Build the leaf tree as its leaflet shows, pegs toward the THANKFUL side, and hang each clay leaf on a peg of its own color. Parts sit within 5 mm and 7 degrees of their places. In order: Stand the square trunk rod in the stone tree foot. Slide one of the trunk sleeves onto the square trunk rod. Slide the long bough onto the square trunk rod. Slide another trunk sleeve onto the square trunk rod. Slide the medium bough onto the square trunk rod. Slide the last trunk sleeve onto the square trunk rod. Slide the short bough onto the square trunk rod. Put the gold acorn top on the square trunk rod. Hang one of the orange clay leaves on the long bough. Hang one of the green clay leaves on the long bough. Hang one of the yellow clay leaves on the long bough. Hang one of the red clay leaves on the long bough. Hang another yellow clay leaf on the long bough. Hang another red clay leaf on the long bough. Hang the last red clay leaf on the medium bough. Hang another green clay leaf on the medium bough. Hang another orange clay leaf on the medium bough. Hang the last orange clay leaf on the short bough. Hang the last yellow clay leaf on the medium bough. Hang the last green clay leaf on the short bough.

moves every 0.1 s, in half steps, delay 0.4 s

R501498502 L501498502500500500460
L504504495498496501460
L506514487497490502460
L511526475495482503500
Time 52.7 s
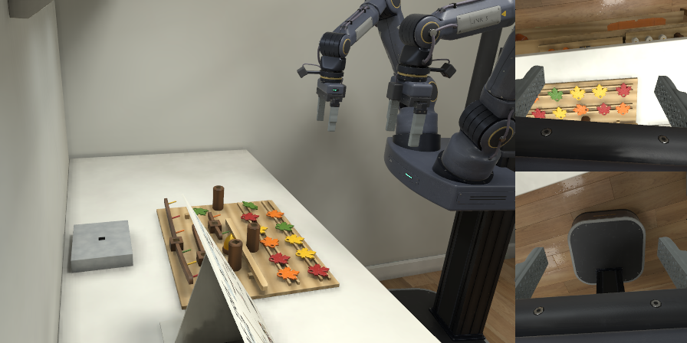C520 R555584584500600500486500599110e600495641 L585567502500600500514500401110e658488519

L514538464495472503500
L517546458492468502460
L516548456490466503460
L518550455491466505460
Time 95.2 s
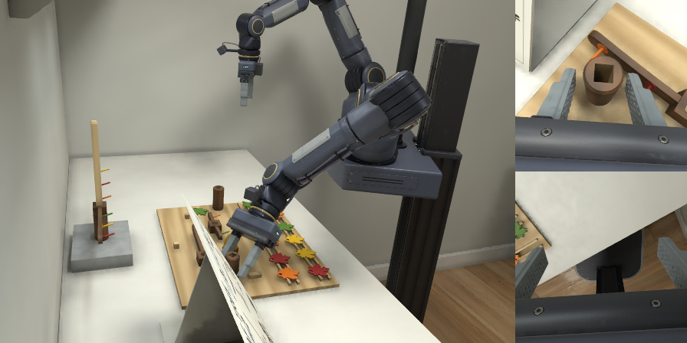C520 R495576613500600500513500599110e553487656 L492635460455570445423500563049e570540471

hold
L503478501500500500490
L501454502
L494430506500502500500
L486412512500504500500e506424527
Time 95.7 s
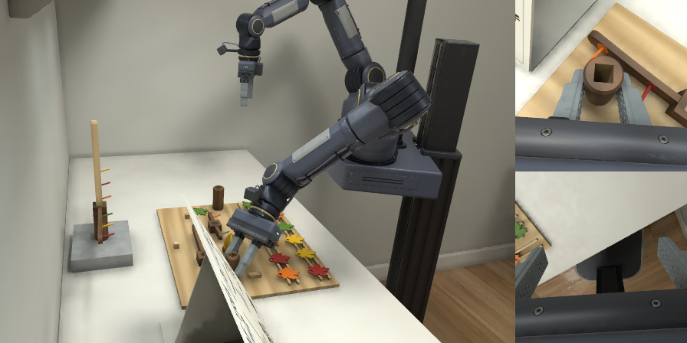C520 R495576613500600500513500599110e553487656 L492635460455570445423500563030e570540471

L468412525500506500500e494432529
L449420536500510500500
L439426542500512500500
L436426544500512500500
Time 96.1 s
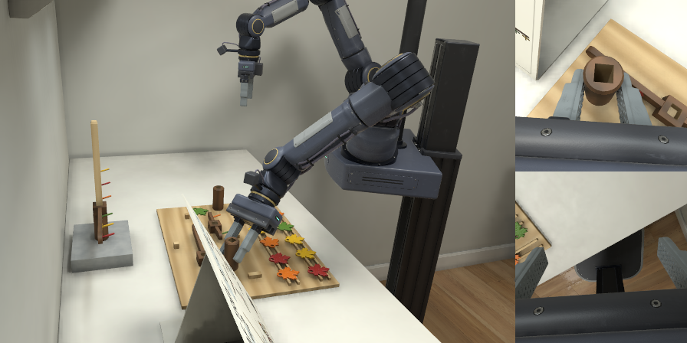C520 R495576613500600500513500599110e553487656 L491627460455571445423500564030e571531473

L434426545501512502500
L436428544501512502500
L436428544498514501500e475480521
L438430545498514501500e476486519
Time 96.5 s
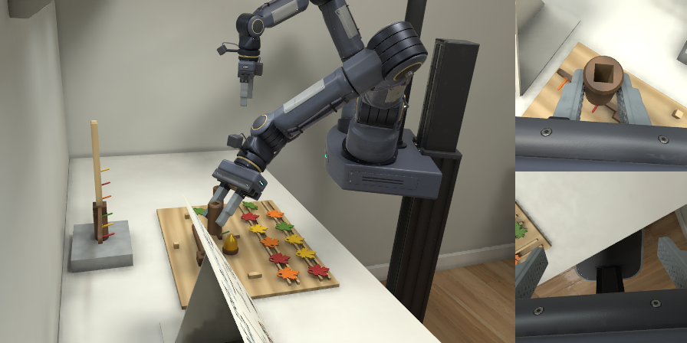C520 R495576613500600500513500599110e553487656 L479607469451571449428500570030e568518480

L437428546500514500500e476488519
L434426545500516500500e475492517
L431424545501520502500e475498512
L435428543501522502500e476502510
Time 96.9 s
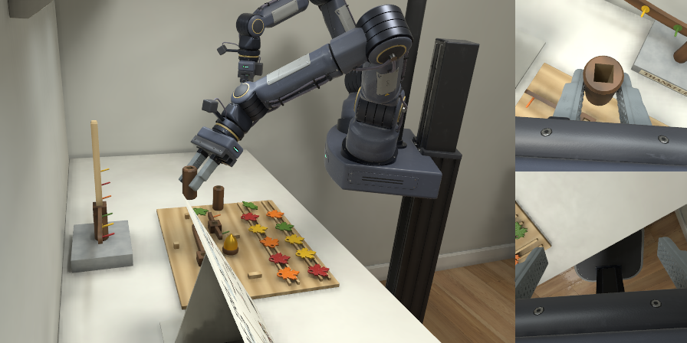C520 R495576613500600500513500599110e553487656 L466594477447571453434500575030e562511486

L434428541498526501500e473508506
L434428541498528501500e470514504
L435430535501528502500
L442436527499524503500
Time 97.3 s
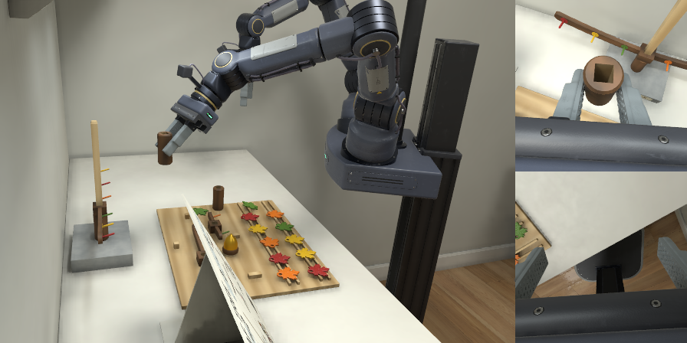C520 R495576613500600500513500599110e553487656 L449576488440571462446500584030e557509490

L457450513498514501500
L471464503498506501500
L488482500
hold
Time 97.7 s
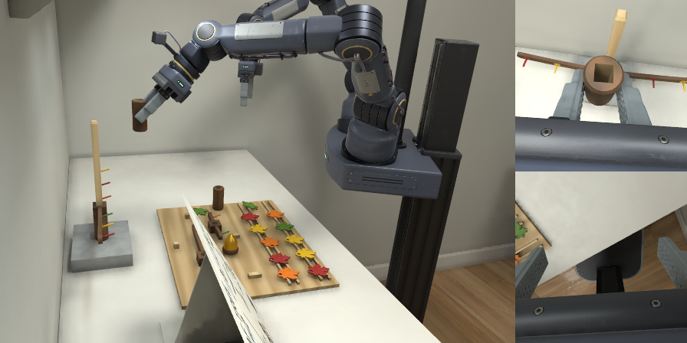C520 R495576613500600500513500599110e553487656 L435561495434571475464499593030e550511491

L503496501
L503496501500500500500
hold
hold
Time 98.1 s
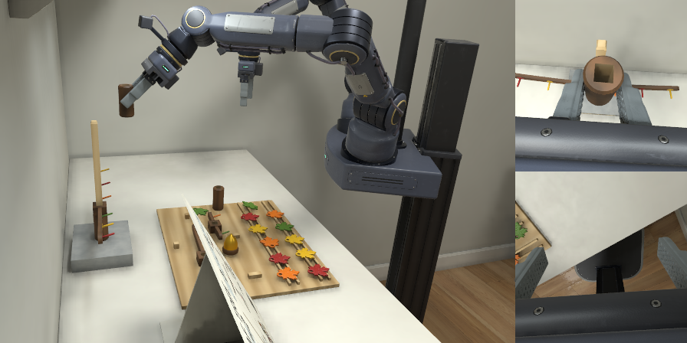C520 R495576613500600500513500599110e553487656 L429555496432570478469500595030e545513492

L485498495
L466498490
L454500488
L449498483
L449498483
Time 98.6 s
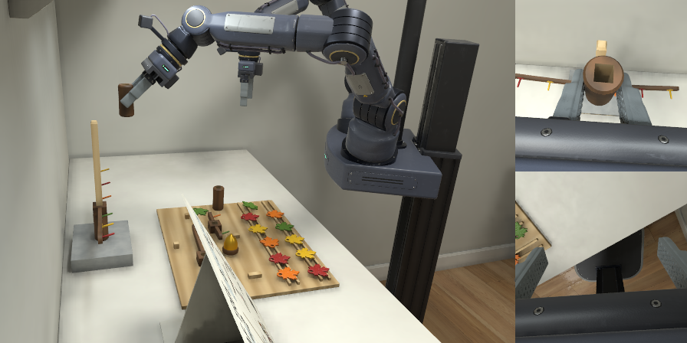C520 R495576613500600500513500599110e553487656 L429555496432570478469500595030e545513492

L458500487
L475508493
L493516500501500502500
L503518501
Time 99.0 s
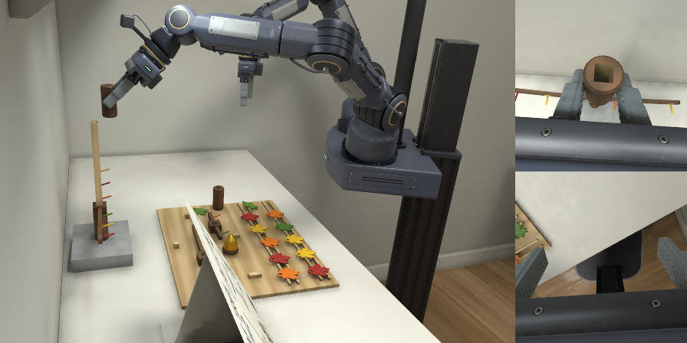C520 R495576613500600500513500599110e553487656 L419555493433571478469500595030e536520494

L504516500
hold
L502500503
hold
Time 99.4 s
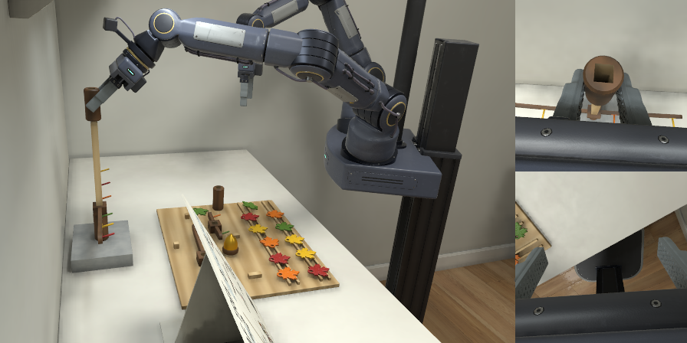C520 R495576613500600500513500599110e553487656 L412558491432570478469499595030e530524497

hold
L504514502
L504534502
L503552501
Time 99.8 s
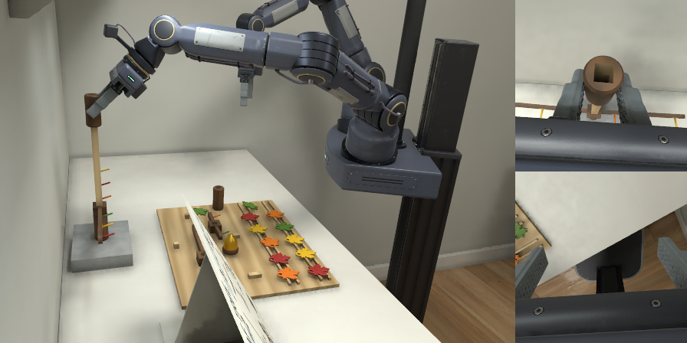C520 R495576613500600500513500599110e553487656 L413560491432570478469499595030e531525496

L503566501
L504576502
L502582503
L501584502e490544490
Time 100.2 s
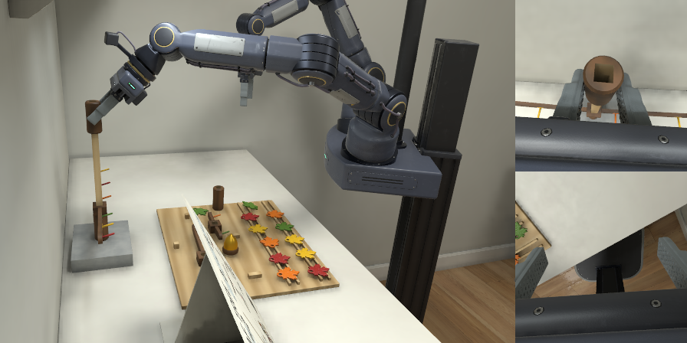C520 R495576613500600500513500599110e553487656 L413565491432570478469499595030e531526495

L504586502
L504582502
L504576502
L504564502
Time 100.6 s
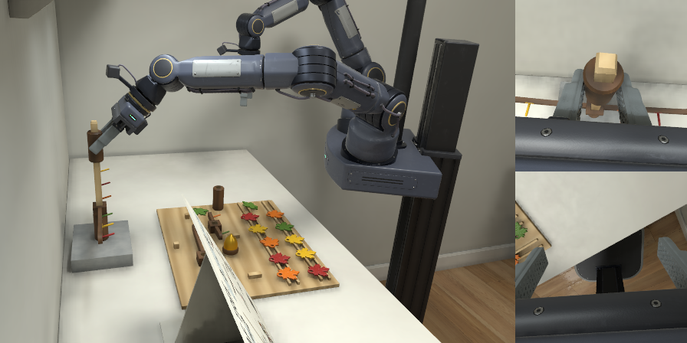C520 R495576613500600500513500599110e553487656 L412583491432570478469499595030e530531493

L503546501
L503528501
L503516501500500500518
hold
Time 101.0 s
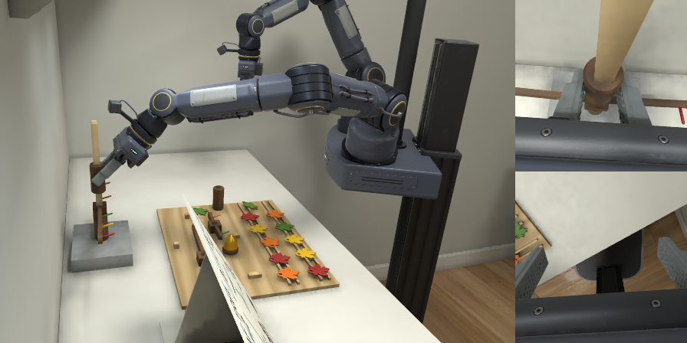C520 R495576613500600500513500599110e553487656 L413601491432570478469499595030e528540491

hold
hold
hold
hold
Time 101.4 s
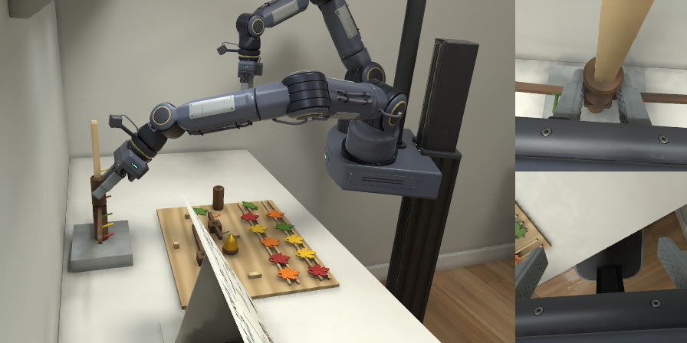C520 R495576613500600500513500599110e553487656 L413607491432570478469499595030e527544491

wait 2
L519492510
L541484515
L566474517
L581474520499500498497
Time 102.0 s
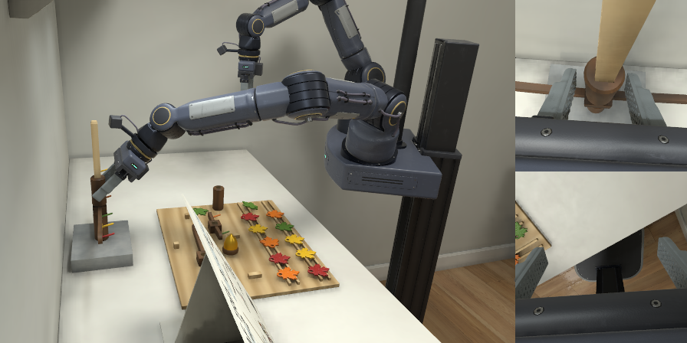C520 R495576613500600500513500599110e553487656 L413607491432570478469499595048e527544491

L592490511e560458472
L598506498501500497500e565468469
L599520484502500496500e565476472
L597528481501500495500e564480475
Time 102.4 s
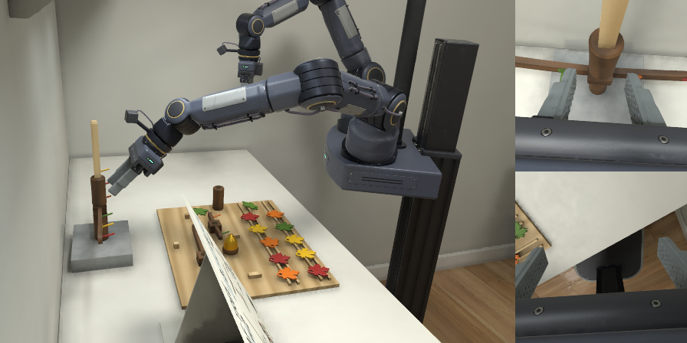C520 R495576613500600500513500599110e553487656 L423604494432570478469499595048e533537488

L598536478501500495500e562488476
L597536476501500495500e563492477
L596536479e564496479
L596536482502500496500e564502479
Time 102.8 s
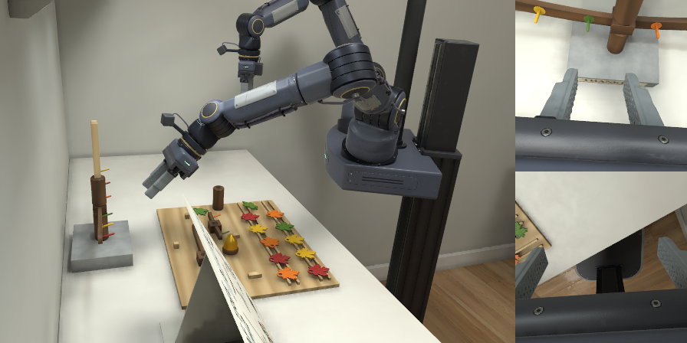C520 R495576613500600500513500599110e553487656 L444606492434572478469500595045e547529482

L592538484501502495500e564508479
L592542484501502495500
L580546486
L557548487501500497500
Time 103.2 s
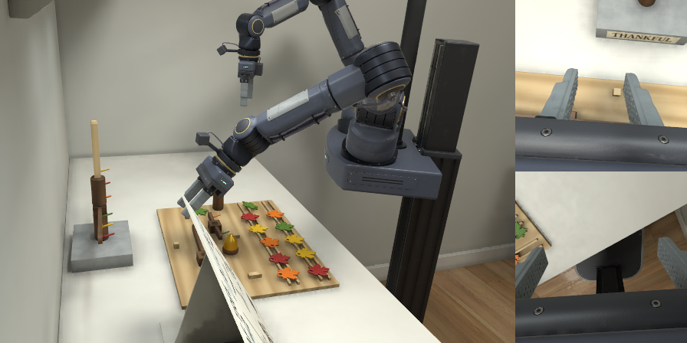C520 R495576613500600500513500599110e553487656 L465615487436574479469500595045e561527477

L530546492
L505536497
L497520499
hold
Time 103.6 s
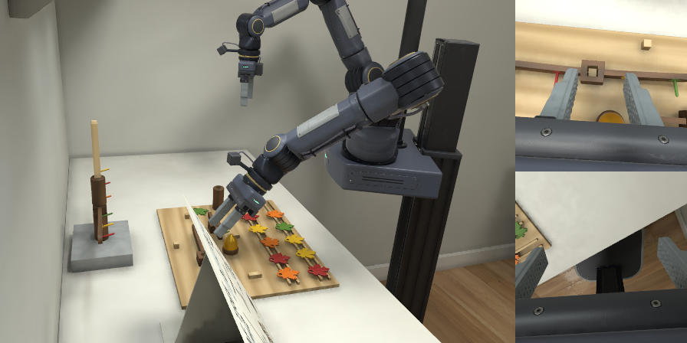C520 R495576613500600500513500599110e553487656 L483624483438576480469500595045e575530473

hold
hold
L496508498
L488520495
